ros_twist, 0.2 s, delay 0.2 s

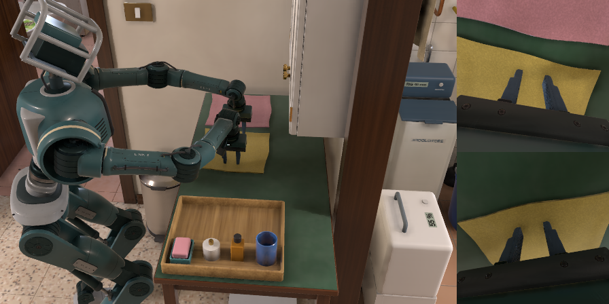R 559 8 27, 8 19 -98, -92 38 0, 36. L 631 183 30, 8 19 -98, 92 -40 0, 36. Base. Camera 201 -1397 1116, 19 79 -59, 97 -25 -2

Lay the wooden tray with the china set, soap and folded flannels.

right_twist: {linear: {x: -0.002, y: 0.003, z: -0.027}, angular: {x: 0.01, y: 0.00, z: -0.02}}
right_gripper: {position: 0.036}
left_twist: {linear: {x: 0.001, y: 0.005, z: -0.030}, angular: {x: 0.00, y: 0.00, z: -0.01}}
left_gripper: {position: 0.036}
cmd_vel: {linear: {x: 0.000, y: 0.000}, angular: {z: 0.00}}
